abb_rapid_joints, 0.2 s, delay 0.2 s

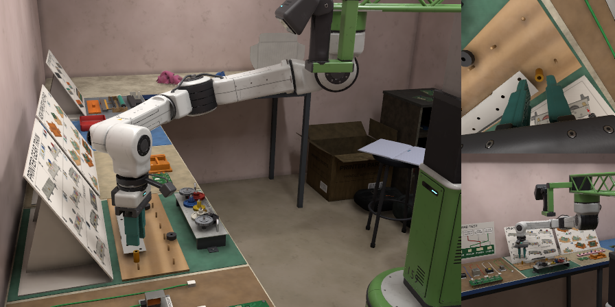R joints 11 78 -89 66 -101 86 -106, 859 250 71, 0 0 -100, 33 94 0, 25. Torso joints 457. Base. Camera 806 1259 626, -15 -93 -34, -99 15 2
MoveAbsJ [11.2,77.8,-89.4,65.5,-101.2,85.7,-105.9], vmax, fine, tool0;
g_MoveTo 25.1;
Set_torso [457.1];
Set_base [0.0,0.0,0.0];

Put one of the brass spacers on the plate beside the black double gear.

MoveAbsJ [10.8,77.2,-89.8,64.6,-101.6,84.8,-106.3], vmax, fine, tool0;
Set_base [0.1,0.0,0.0];
